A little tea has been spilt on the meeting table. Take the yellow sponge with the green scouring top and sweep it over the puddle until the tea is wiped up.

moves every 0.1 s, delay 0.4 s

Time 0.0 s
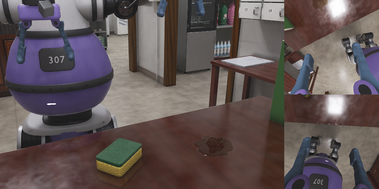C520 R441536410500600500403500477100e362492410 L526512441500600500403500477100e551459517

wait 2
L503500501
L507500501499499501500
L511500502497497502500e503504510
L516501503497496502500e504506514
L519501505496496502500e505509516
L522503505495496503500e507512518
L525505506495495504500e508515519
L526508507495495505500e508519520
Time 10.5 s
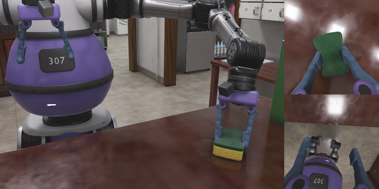C520 R441536410500600500403500477100e362493410 L552583391483593466411500545042e557513486

L473502514
L472502514
L472502513e502495506
L473503513
L474502513
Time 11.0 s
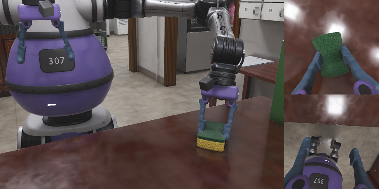C520 R441536411500600500403500477100e362493410 L542583400483593466411500545042e560512495

L476502512
L481502509
L487503506
hold
L497502502
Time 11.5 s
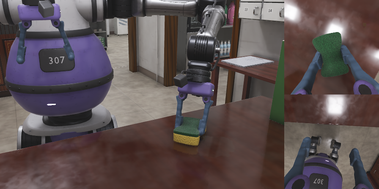C520 R441536411500600500403500477100e362493410 L528583407483593466411500545042e562510499

hold
hold
L498503502501500501540
L498502503501500501540
L499498503500500500540
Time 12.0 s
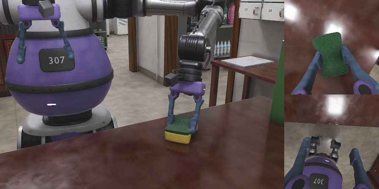C520 R441536411500600500403500477100e362493410 L524583409483593467411500545042e562510499

L500493504500500500540
L502483507
L503473510
L501464513
L498460516
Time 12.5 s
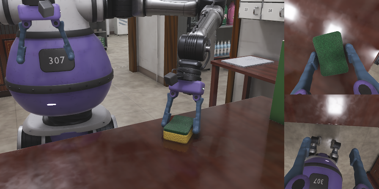C520 R441536410500600500403500477100e362493410 L524583410483593467411500545083e562510500

L496464515
L496470512e501490512
L497480508
L498489505
L499495502
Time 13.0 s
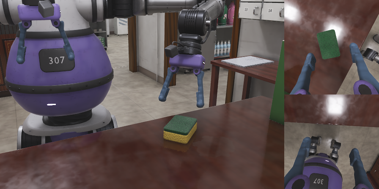C520 R441536411500600500403500477100e362493410 L524563418483593466411500545089e564505510

hold
hold
hold
hold
hold
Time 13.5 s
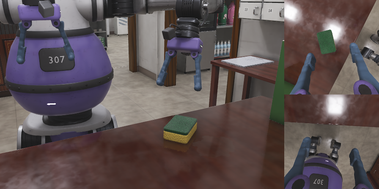C520 R441536411500600500403500477100e362492410 L523557420483593467411499545089e564503512

hold
hold
hold
hold
hold
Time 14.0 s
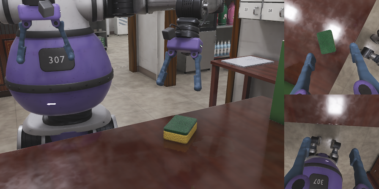C520 R441536410500600500403500477100e362492410 L523557420483593467411499545089e564503512

hold
hold
hold
hold
hold
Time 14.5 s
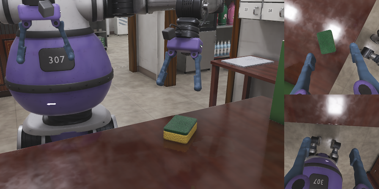C520 R441536410500600500403500477100e362492410 L523557420483593467411499545089e564503512

hold
hold
hold
hold
hold
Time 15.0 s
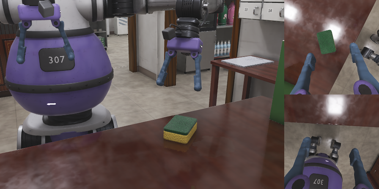C520 R441536410500600500403500477100e362492410 L523557420483593467411499545089e564503512

done
